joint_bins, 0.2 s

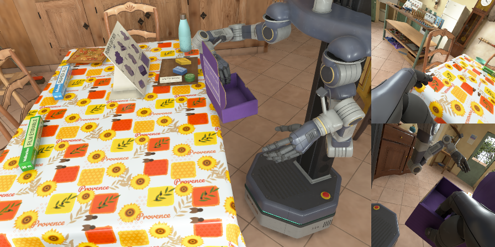R joints 74 72 -82 101 127 -91 -63, 328 -191 857, -23 26 -94, -9 95 29, 4, tips 14 35 124, 17 54 125, 4 53 125, -13 50 122, -28 50 109. L joints 90 19 -34 132 63 -90 46, 394 321 929, 57 -65 -50, -75 -66 0, 96, tips 15 12 123, 21 -106 124, 4 -106 125, -12 -107 122, -28 -105 102. Torso joints 429. Base. Camera 826 941 1593, -18 -76 -62, -95 30 -8

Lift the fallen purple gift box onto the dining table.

128 128 128 128 128 128 128 0 128 128 128 127 127 128 128 128 128 128 128 128 127 129 128 128 128 128 128 128 128 128 255 128 128 128 128 128 128 128 128 128 128 128 128 128 128 128 128 128 128 128
